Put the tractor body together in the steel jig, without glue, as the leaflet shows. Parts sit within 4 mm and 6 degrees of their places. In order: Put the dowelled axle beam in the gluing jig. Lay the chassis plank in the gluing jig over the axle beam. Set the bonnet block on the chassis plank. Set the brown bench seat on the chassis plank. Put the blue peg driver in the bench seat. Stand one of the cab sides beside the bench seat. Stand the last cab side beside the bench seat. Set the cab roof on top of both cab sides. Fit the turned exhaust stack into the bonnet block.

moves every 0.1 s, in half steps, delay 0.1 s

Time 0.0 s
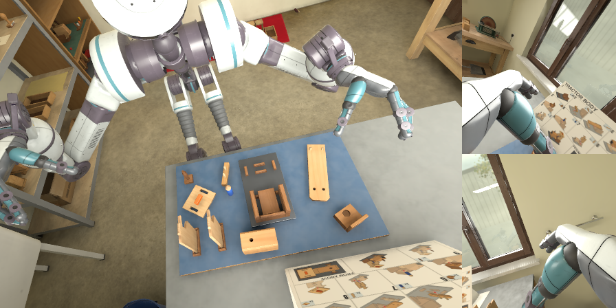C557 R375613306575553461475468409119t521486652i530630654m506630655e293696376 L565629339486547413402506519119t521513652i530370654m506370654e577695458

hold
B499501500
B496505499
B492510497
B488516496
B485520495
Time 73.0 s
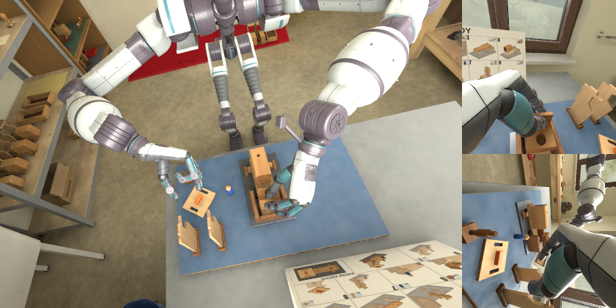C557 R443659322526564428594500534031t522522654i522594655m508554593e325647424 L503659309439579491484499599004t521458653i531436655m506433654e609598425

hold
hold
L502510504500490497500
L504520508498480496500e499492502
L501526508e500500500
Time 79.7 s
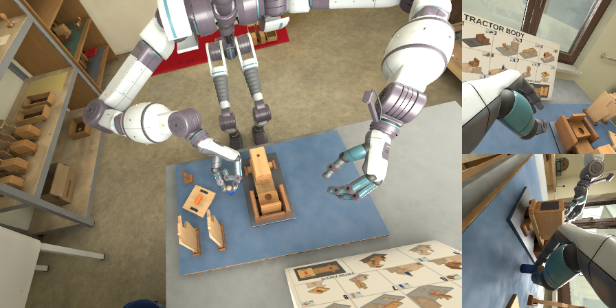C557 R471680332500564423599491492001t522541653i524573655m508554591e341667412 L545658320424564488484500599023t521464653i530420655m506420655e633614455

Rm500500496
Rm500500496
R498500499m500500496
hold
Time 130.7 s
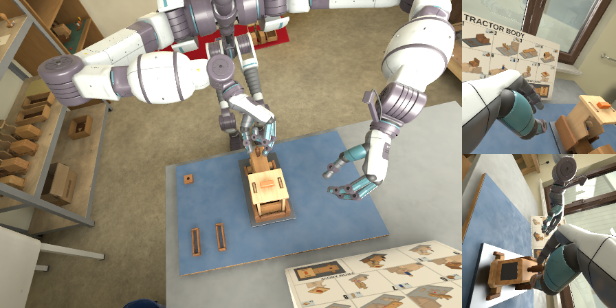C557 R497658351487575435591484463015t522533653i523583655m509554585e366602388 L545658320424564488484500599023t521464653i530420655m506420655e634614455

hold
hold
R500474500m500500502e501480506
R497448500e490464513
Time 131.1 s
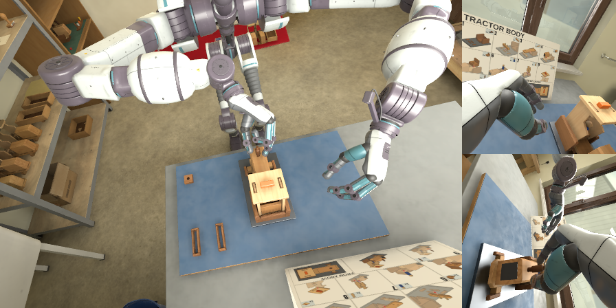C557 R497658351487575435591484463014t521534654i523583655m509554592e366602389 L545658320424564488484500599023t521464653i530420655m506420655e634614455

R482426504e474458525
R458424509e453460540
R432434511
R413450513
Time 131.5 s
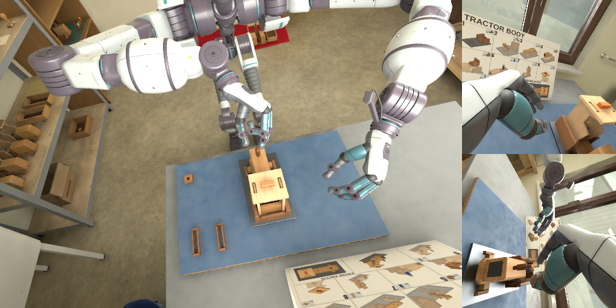C557 R493646352487575435591484463014t521534654i523583655m509554593e361594393 L545659320424564488484500599023t521464653i530420655m506420655e634614455

R403470513
R402480514e405540567
R414486511
R433492510
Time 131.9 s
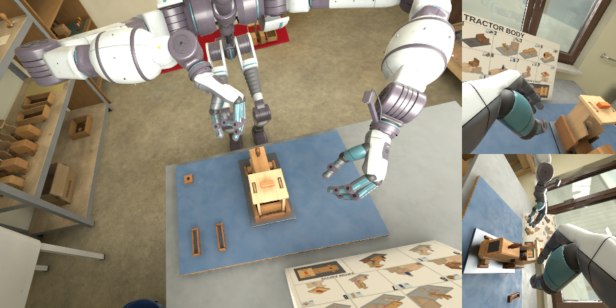C557 R477638354488575435591483463014t521534654i523583655m509554593e342597407 L544658320424564488484500599023t521464653i530420655m506420655e633614455

R464496505
R488500503
hold
hold
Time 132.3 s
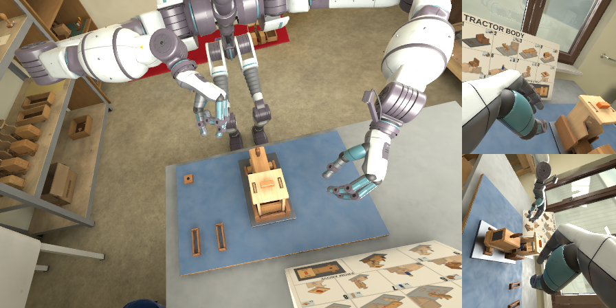C557 R466636356488575435591483463014t521534654i523583655m509554593e334601414 L544658320424564488484500599023t521464653i530420655m506420655e634614455

hold
hold
hold
hold
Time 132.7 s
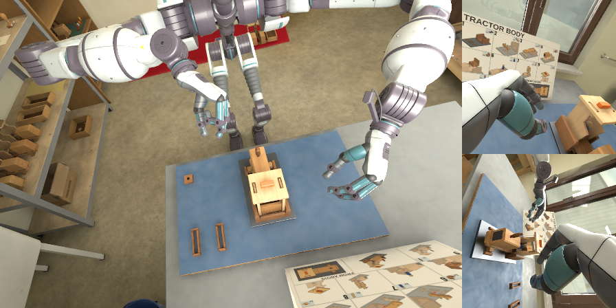C557 R466637356487575435591483463014t521534654i523583655m509554593e334601414 L545658320424564488484500599023t521464653i530420655m506420655e633614455

hold
hold
hold
hold
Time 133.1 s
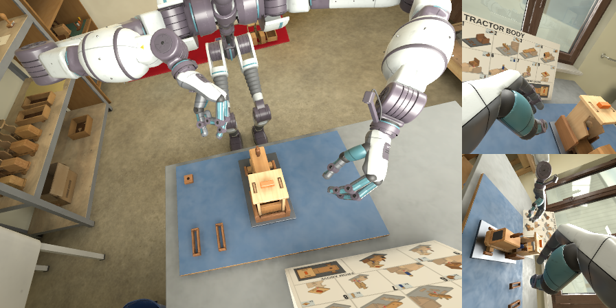C557 R466637356487575435591484463014t521534654i523583655m509554593e334601414 L545658320424564488484500599023t521464653i530420655m506420655e633614455

hold
hold
hold
hold
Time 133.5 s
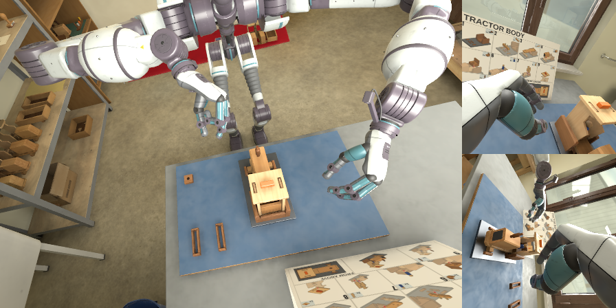C557 R466637356487575435591484463014t521534654i523583655m509554593e334601414 L545658320424564488484500599023t521464653i530420655m506420655e633614455

done
